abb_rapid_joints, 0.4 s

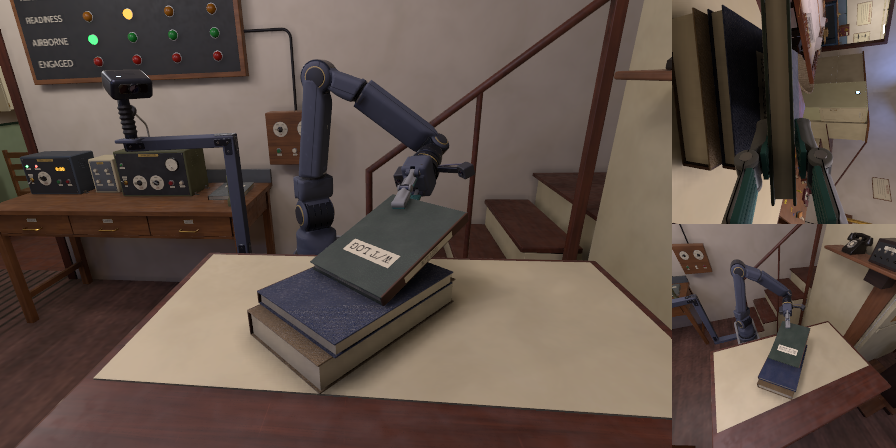R joints -34 1 49 126 -67 89 46, 347 210 139, 88 -33 -34, 27 -24 93, 19. Camera 1030 183 371, -93 -13 -36, -13 99 -4
MoveAbsJ [-34.4,0.8,48.8,125.9,-66.9,89.0,46.0], vmax, fine, tool0;
g_MoveTo 18.6;

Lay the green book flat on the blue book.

MoveAbsJ [-35.8,7.1,49.2,129.5,-68.4,88.4,55.8], vmax, fine, tool0;
g_MoveTo 53.6;
